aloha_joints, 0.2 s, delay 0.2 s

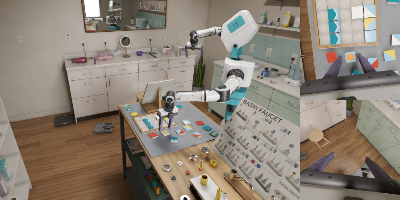R joints 148 23 -133 91 -60 103 -48, 441 -283 337, 0 -50 -87, -100 0 0, 128. L joints 102 81 -111 72 102 -76 -53, 438 589 53, 13 -11 -99, -65 -76 0, 64. Torso joints 377. Base. Camera 101 1706 850, 33 -83 -45, -93 -38 1
[1.787, 1.419, -1.944, 1.252, 1.788, -1.320, -0.917, 0.50, 2.590, 0.404, -2.323, 1.586, -1.049, 1.804, -0.840, 1.00, 0.377, 0.000, 0.000, 0.000]

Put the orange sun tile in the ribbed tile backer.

[1.775, 1.419, -1.947, 1.248, 1.792, -1.309, -0.919, 0.50, 2.590, 0.403, -2.323, 1.586, -1.049, 1.804, -0.839, 1.00, 0.377, 0.000, 0.000, 0.000]
